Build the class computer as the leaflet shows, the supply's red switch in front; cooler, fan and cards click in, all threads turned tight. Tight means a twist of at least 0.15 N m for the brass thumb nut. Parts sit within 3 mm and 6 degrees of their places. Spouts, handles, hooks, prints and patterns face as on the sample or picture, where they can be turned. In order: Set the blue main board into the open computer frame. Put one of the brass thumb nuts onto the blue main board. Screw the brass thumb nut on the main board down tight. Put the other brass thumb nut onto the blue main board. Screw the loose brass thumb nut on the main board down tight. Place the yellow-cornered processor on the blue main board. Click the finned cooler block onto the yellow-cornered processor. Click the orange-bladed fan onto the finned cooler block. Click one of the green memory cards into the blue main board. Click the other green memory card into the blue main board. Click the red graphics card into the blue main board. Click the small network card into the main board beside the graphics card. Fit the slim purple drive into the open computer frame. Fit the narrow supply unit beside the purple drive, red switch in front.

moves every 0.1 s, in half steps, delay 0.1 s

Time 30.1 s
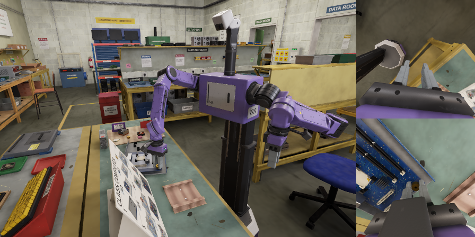C519 R474643466500600500586500449020e486534529 L593607414500600500438500422033e666580446

R500502500500632500500
R500502500500632500500
R500500500500632500500e528494483
R499500501500632500500e516496491
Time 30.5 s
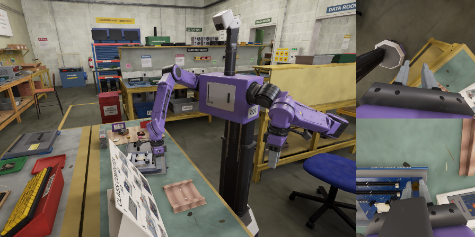C519 R474643466500600500520500402020e493532525 L593607414500600500438500422033e666580446

R499500501500632500500e507498496
R499500501500632500500e501500499
R499500501500632500500e500500500
R499500501500632500500e499500501
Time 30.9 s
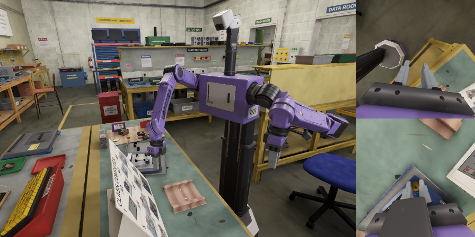C519 R474643466500600500441500419020e495531524 L593607414500600500438500422033e666580446

R499500501500634500500e499500501
R499500501500634500500e501500499
R499500501500632500500e501500499
R499500501500632500500e501500499
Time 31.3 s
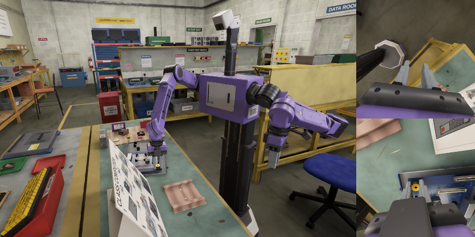C519 R474643466500600500401500490020e495532524 L593607414500600500438500422033e666580446

R500500503500632500500e499500501
R501500501500634500500e501500499
R501500501500632500500e501500499
R501500501500632500500e501500499
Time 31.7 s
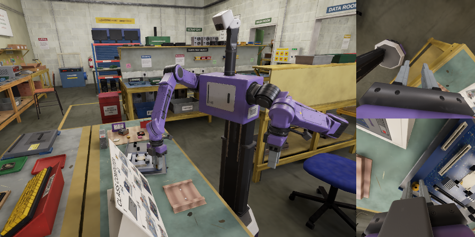C519 R474644466500600500426500567020e495532524 L593607414500600500438500422033e666580446

R501500501500632500500e500500500
R501500501500634500500e499500501
R501500501500634500500e499500501
R501500501500632500500e501500499
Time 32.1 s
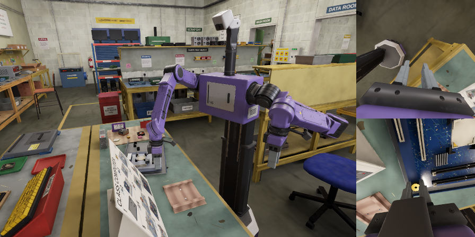C519 R474644466500600500500500600020e495531524 L593607414500600500437500422033e666580446

R501500501500632500500e501500499
R500500500500632500500e510500493
R500500500500634500500
R500500500500626500500
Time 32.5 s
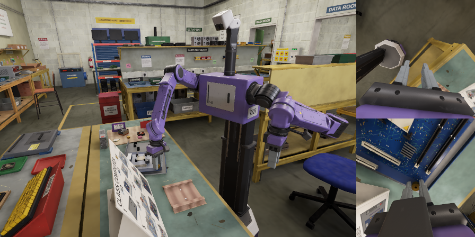C519 R474644466500600500574500568020e496531524 L593607414500600500437500422033e666580446

R500500500500586500500
R500500500500542500500
hold
hold
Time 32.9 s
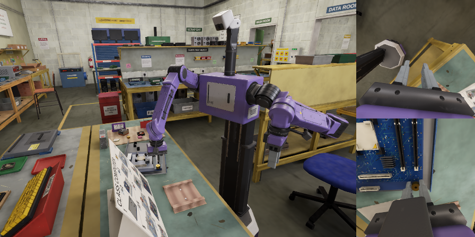C519 R474644466500600500597500525020e500531521 L593607414500600500437500422033e666580446

hold
R500500500500452500510e481502509
R500500500500406500509
R500500500500376500500
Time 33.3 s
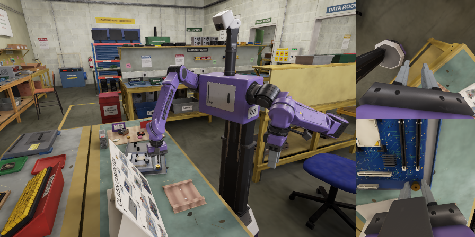C519 R474644466500600500592500540030e500531522 L593607414500600500437500422033e666580446

R499500501500370500500
R500500500500368500500e458510525
R500500500500368500500
R500498500500368500500
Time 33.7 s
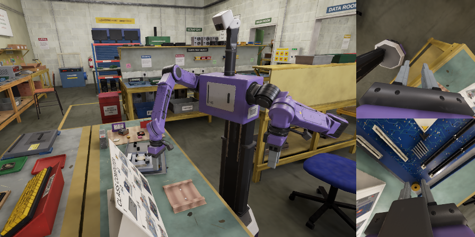C519 R474644466500600500534500594029e493532525 L593607414500600500438500422033e666580446

R499500501500368500500
R500500500500368500500e460520525
R500500500500368500500
R500500500500368500500
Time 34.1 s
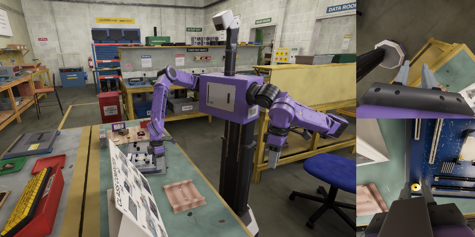C519 R474644466500600500453500588029e486535530 L593607414500600500438500422033e666580446

R499500501500368500500
R500500500500368500500e466528525
R501500501500368500500
R500500500500368500500
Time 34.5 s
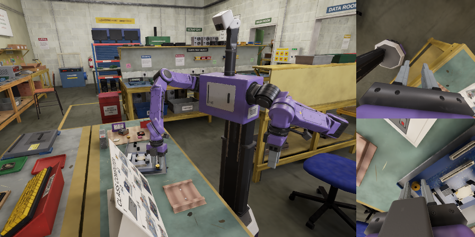C519 R474644466500600500403500524029e480539534 L593607414500600500437500422033e666580446

R499500501500368500500
R500500500500368500500e478530520
R500500500500368500500
R500500500500368500500
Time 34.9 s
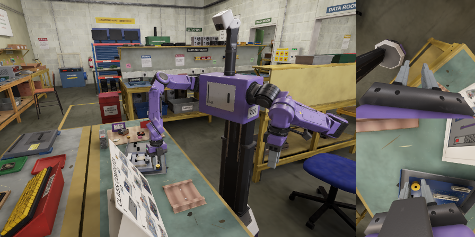C519 R474644466500600500417500444029e475544538 L593607414500600500437500422033e666580446

R500500500500368500500e482534519
R500500500499368501500
R499500501499368501500
R500500500500368500500
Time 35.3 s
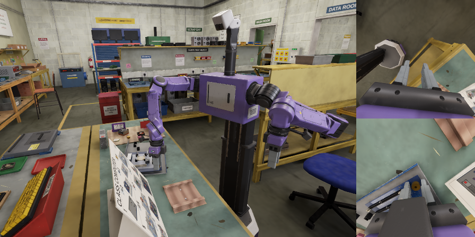C519 R474644466500600500485500401029e472550541 L593607414500600500437500422033e666580446

R500500500500368500500e489532512
R500500500500368500500
R499500501500368500500
R500500500500368500500e495524510
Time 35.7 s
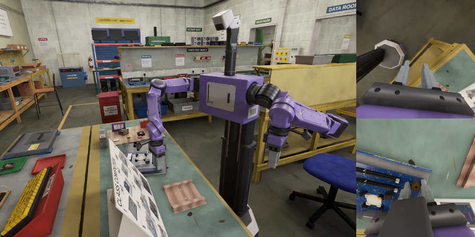C519 R474643466500600500563500422029e470555543 L593607414500600500438500422033e666580446

R501500501500374500500
R501500501500414500500
R500500500500458500500
hold
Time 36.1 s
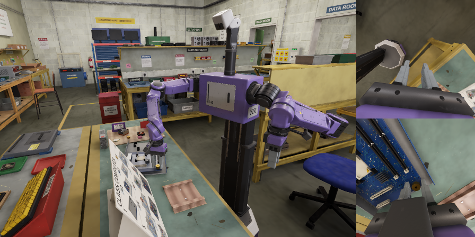C519 R474643466500600500598500479029e469559544 L593607414500600500437500422033e666579446

hold
hold
R501500501500546500490e500498497
R501500501500592500500
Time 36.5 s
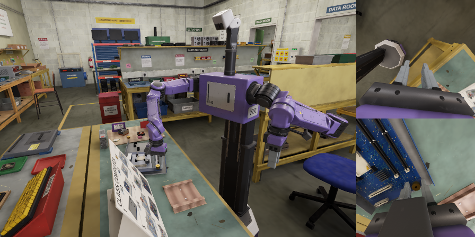C519 R474644466500600500598500480029e469559544 L593607414500600500437500422033e666580446

R500500500500624500500
R500500500500632500500e506476489
R500500500500632500500
R499500501500632500500
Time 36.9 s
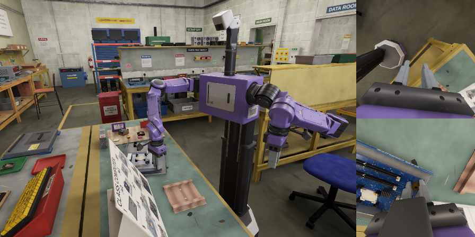C519 R474644466500600500558500418021e470556543 L593607414500600500438500422033e666580446

R499500501500632500500e509472489
R499500501500634500500
R499500501501634501500e512476486
R499500501500632500500
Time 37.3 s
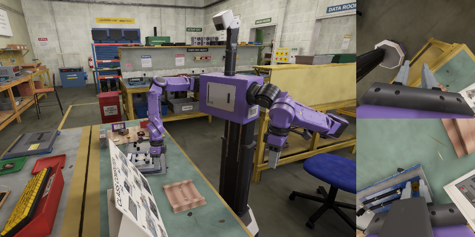C519 R474644466500600500478500402021e471551541 L593607414500600500438500422033e666580446

R499500501500632500500
R499500501500632500500e518468484
R500500503501632501500
R500500503500632500500e521472481
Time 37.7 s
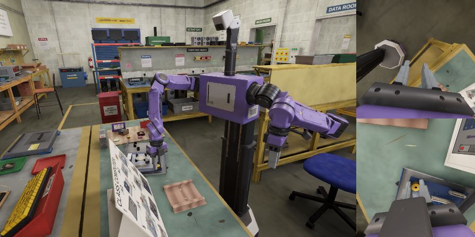C519 R474644466500600500413500450021e474545538 L593607414500600500438500422033e666580446

R500500503500632500500
R500500503501634499500
R500500503501632499500e527476479
R501500501501632499500
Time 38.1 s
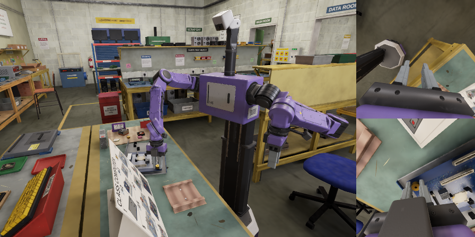C519 R474644466500600500405500531021e479540535 L593607414500600500438500422033e666580446

R501498501500632500500
R501498501500632500500e532478476
R501498501500632500500
R501498501500632500500
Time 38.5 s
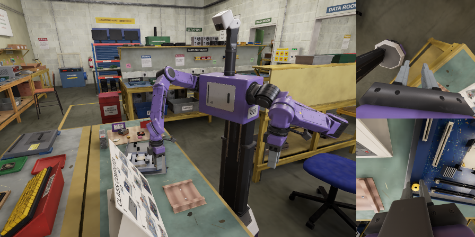C519 R474644466500600500459500591021e484536530 L593607414500600500437500422033e666580446

R501498501500632500500
R501498501500632500500e535488476
R501498501500632500500
R501498501500632500500
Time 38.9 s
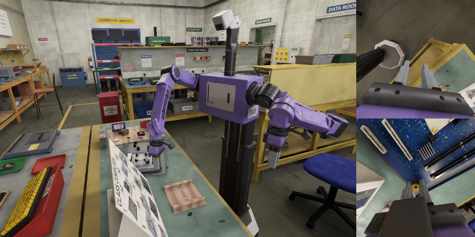C519 R474644466500600500540500592021e491532526 L593607414500600500437500422033e666580446

R501498501500632500500
R500498500500626500500
R500498500500586500500
R500498500500542500500
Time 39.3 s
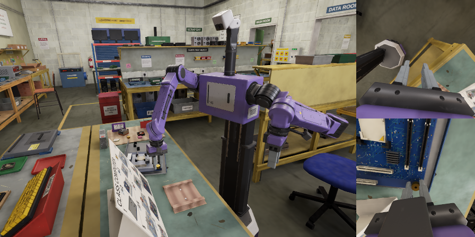C519 R474644466500600500594500535021e498531522 L593607414500600500437500422033e666580446

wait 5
R500496500
hold
hold
R500496500500454500508e480500510
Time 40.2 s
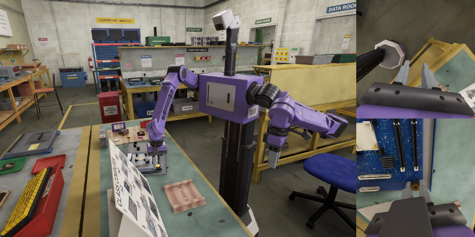C519 R474644466500600500597500525021e500531521 L593607414500600500438500422033e666580446

R500496500500408500500
R500496500500376500500
R501502501500368500500
R501502501500368500500
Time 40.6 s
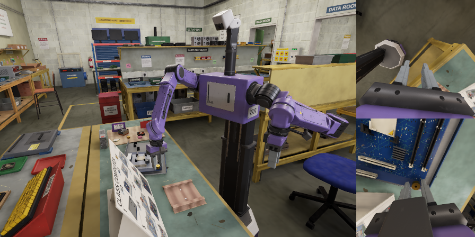C519 R474643466500600500576500565029e496531524 L593607414500600500437500422033e666580446

R500500500500368500500e458514525
R499500501500368500500
R499500501500368500500
R499500501500368500500
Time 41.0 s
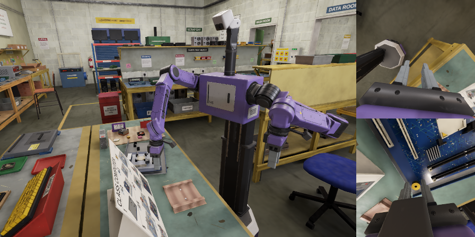C519 R474643466500600500503500600029e489533528 L593607414500600500438500422033e666580446

R500500500500368500500e463522525
R500500500500368500500
R500500500500368500500
R500500500500368500500e469528522
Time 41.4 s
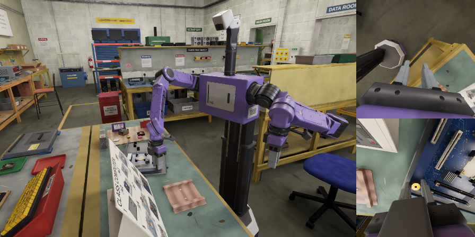C519 R474643466500600500428500569029e482537532 L593607414500600500438500422033e666580446

R500500500500368500500
R499500501500368500500
R500500500500368500500e476530521
R501500501500368500500
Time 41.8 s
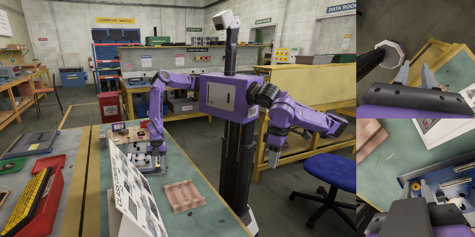C519 R474643466500600500400500493029e477542536 L593607414500600500437500422033e666580446

R500500500499368501500
R500500500499368501500e482528516
R500500500500368500500
R499500501500368500500e482536519
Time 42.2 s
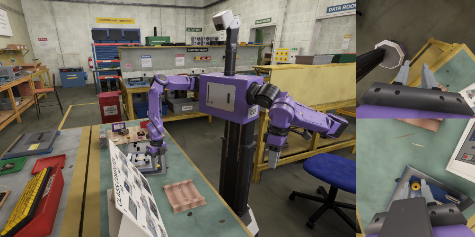C519 R474643466500600500438500421029e473547539 L593607414500600500437500422033e666580446

R499500501500368500500
R499500501500368500500
R500500500500368500500e491530511
R500500500500368500500
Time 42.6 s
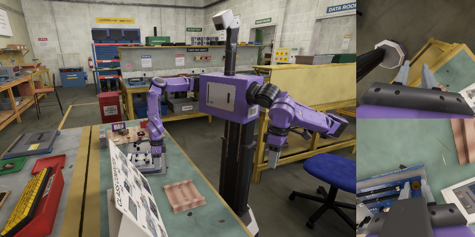C519 R474643466500600500516500401029e470553542 L593607414500600500437500422033e666580446

R501502501500368500500
R501500501499368501500e492528512
R500500500500374500500
R500500500500414500500
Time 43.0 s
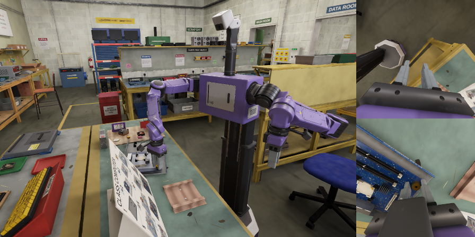C519 R474643466500600500584500446029e469558544 L593607414500600500438500422033e666580446

R500500500500458500500
R500500500
hold
hold
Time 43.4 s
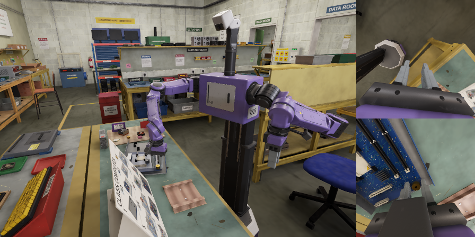C519 R474643466500600500598500481029e469560545 L593607414500600500438500422033e666580446

R500500500499546499490
R500500500500592500500e503484494
R500500500500624500500
R500500500500632500500
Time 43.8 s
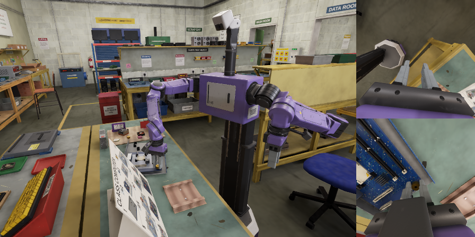C519 R474643466500600500591500458021e469558544 L593607414500600500438500422033e666580446

R500500500500634500500e506476492
R500500500500634500500
R500500500500632500500
R499500501500632500500
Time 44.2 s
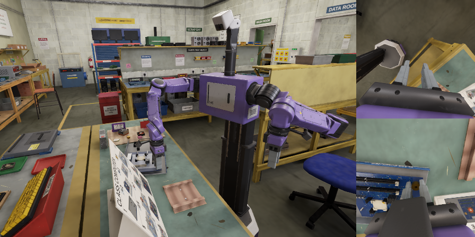C519 R474643466500600500530500405021e470554543 L593607414500600500438500422033e666580446

R499498501500632500500e511472488
R499498501500632500500
R499498501500632500500
R499498501500632500500e518468484
